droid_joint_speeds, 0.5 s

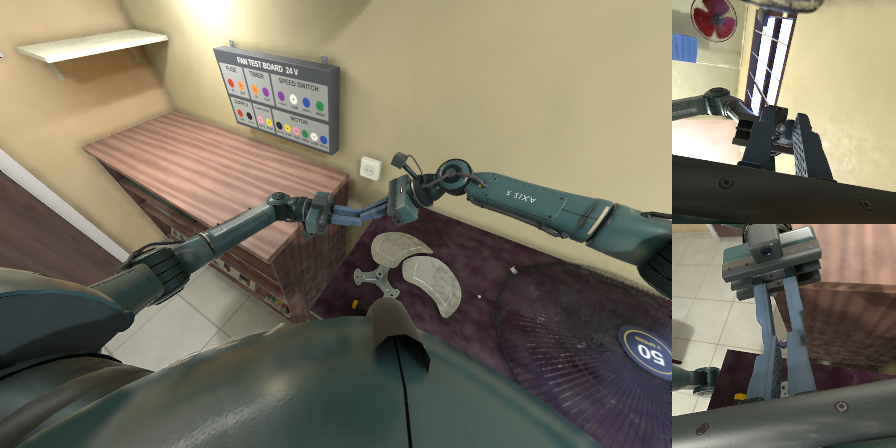R joints 75 31 -90 85 -63 44 -55, 503 19 990, 0 77 -64, 100 0 0, 8. L joints 39 29 -51 67 142 -64 -101, 503 41 972, 0 -100 0, 100 0 0, 19. Torso joints 470. Base. Head 11 49. Camera 106 16 1396, 65 13 -75, 20 -98 0

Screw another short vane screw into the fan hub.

[-0.03, 0.03, 0.07, -0.05, 0.00, 0.13, -0.38, 0.95, -0.04, 0.12, 0.11, -0.01, -0.02, -0.14, -0.04, 0.82, 0.000, 0.000, 0.000, 0.000, 0.00, 0.00]
